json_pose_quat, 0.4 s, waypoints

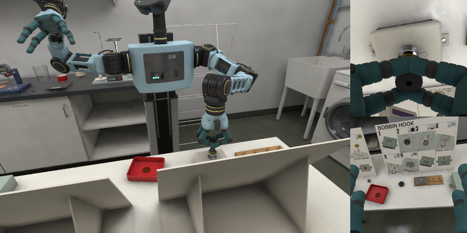R 316 -404 445, 86 1 -51, -7 -99 -14, 112, tips 19 -66 131, 19 66 131, -19 66 131, -19 -66 131. L 533 73 88, 0 0 -100, 23 97 0, 0, tips 19 3 108, 19 -3 108, -19 -4 109, -19 4 109. Base. Camera 1021 -173 485, -87 20 -46, 25 97 -4
{"right": {"position": [0.316, -0.404, 0.445], "rotation": [0.044, -0.867, 0.064, -0.492], "gripper": 0.112, "thumb": [0.019, -0.066, 0.131], "index": [0.019, 0.066, 0.131], "middle": [-0.019, 0.066, 0.131], "ring": [-0.019, -0.066, 0.131]}, "left": {"position": [0.533, 0.073, 0.088], "rotation": [0.002, -0.114, -0.994, -0.001], "gripper": 0.000, "thumb": [0.019, 0.003, 0.108], "index": [0.019, -0.003, 0.108], "middle": [-0.019, -0.004, 0.109], "ring": [-0.019, 0.004, 0.109]}, "base": [0.000, 0.000, 0.000]}

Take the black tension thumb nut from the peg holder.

{"left": {"position": [0.533, 0.073, 0.078], "thumb": [0.019, 0.001, 0.107], "index": [0.019, 0.001, 0.106], "middle": [-0.019, 0.000, 0.106], "ring": [-0.019, 0.000, 0.106]}, "base": [0.000, -0.001, -0.001]}
